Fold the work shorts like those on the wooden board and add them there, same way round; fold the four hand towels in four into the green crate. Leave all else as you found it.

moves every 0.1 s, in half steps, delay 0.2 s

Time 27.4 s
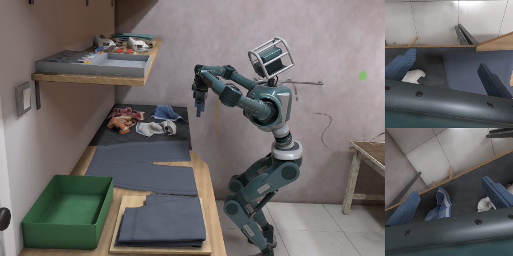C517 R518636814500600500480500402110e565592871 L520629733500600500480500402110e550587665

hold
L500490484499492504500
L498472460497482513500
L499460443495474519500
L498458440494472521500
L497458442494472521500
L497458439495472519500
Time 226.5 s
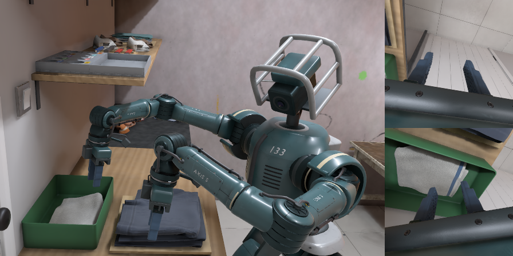C517 R431630516487599494554502416043e479582582 L486623443484598493508494401055e554591406

R475518493499512504500
R450536486498524509500
R441546484497528510500
R443544486497528510500
R441542487497530510500
R440542486497530510497
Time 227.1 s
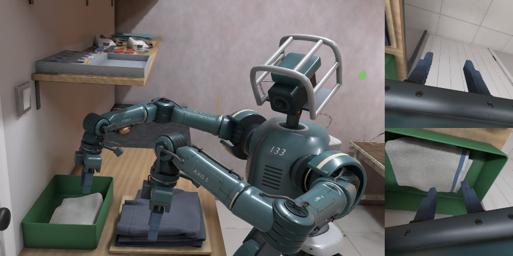C517 R422637514482598495541503409043e478585576 L486623442484598493508494401055e554591406

R441544484497528510500
R444544487497526510500
R459544491495520509500
R472544493497512508500
R478542496496508505500
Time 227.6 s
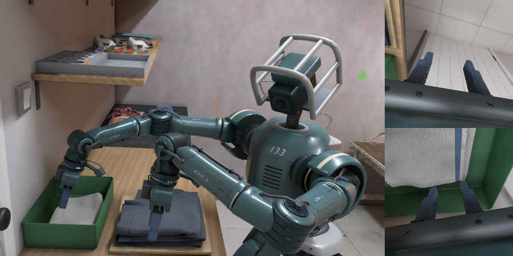C517 R406648510473596498515503401040e477593561 L486623442484598492508494401055e554591406

R481542495498508503500
R482544496498508503500
R484540498498506503500
R488524499
R496508499
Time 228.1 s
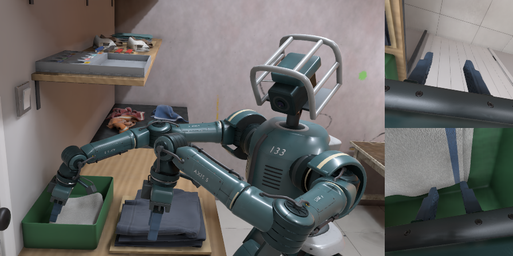C517 R400660509469595499506501400040e478601554 L486623442484598493508494401055e554591406

hold
hold
hold
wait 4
R496508502
R493518502
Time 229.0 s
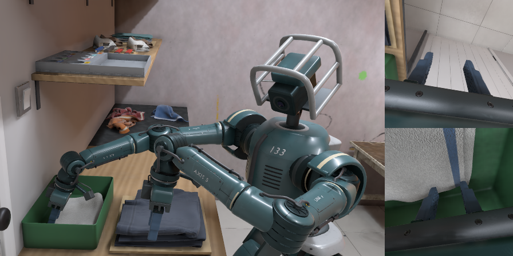C517 R399663509468595498505500400040e479603551 L486623442484598493508494401055e554591406

R497522500
R500520500
R500518500
R500518500
R500516500
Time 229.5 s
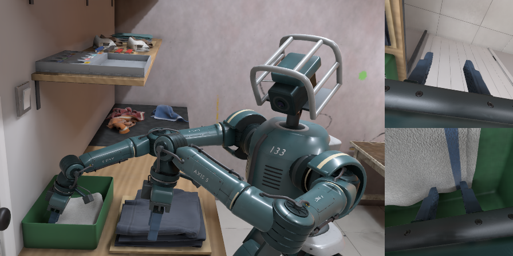C517 R398667509468595498505500400040e480605548 L486623442484598493508494401055e554591406

R500514500500500500492
hold
hold
hold
R502514501501500498493
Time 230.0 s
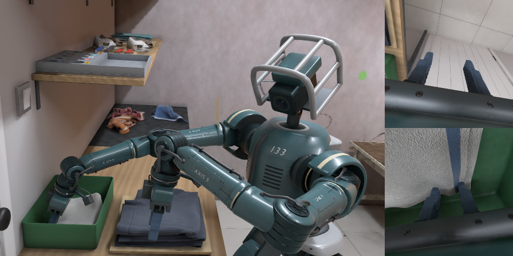C517 R398668509467594498505499400032e480606548 L486623443484598493508494401055e554591406

hold
R502514501501500498492
hold
hold
hold
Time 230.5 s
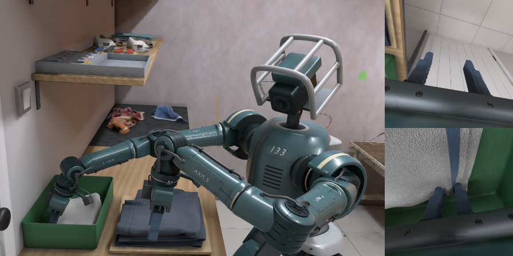C517 R398668509467594498505500400019e480606548 L486623442484598493508494401055e554591406

R502514501501500498492
hold
R502514501501500498494
R502514501501500498494
hold
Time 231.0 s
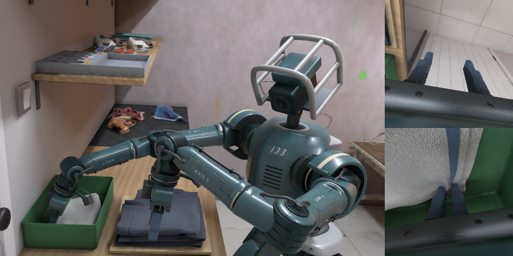C517 R398668509467594498504500400010e480606547 L486623442484598493508494401055e554591406

hold
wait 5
R506488502
R510460500
R519432502499500502500
R532418505499500504500
